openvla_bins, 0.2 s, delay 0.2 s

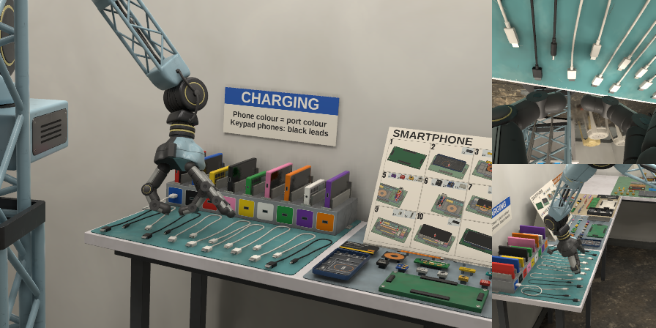R -164 113 1573, -8 98 -17, 97 4 -22, 18, tips 0 -22 158, 30 125 157, 0 20 160, -30 125 157. Camera 495, 5 -98 -20

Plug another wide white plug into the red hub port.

128 131 128 127 130 128 31 128 128 128 128 128 128 128 128 128 128 128 128
